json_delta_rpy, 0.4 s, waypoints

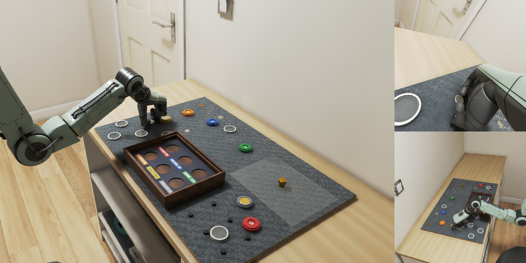R 613 48 14, 4 2 -100, 94 34 4, 7, tips 22 37 128, 24 74 131, 8 52 83, -13 48 74. Base. Camera -34 -903 674, 58 62 -52, 74 -67 1

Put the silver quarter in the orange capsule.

{"arm": {"position": {"x": 43.0, "y": -12.2, "z": 40.0}, "rotation": {"roll": -0.4, "pitch": 0.2, "yaw": -7.6}, "grip": 0.03, "thumb": {"thumb_x": 0.0, "thumb_y": 2.0, "thumb_z": -1.0}, "index": {"index_x": 0.0, "index_y": -3.0, "index_z": -1.0}, "middle": {"middle_x": 0.0, "middle_y": 1.0, "middle_z": -3.4}, "ring": {"ring_x": 0.0, "ring_y": 2.3, "ring_z": -3.1}}, "base": {"forward": 0.1, "left": 0.0, "turn_left": 0.0}}
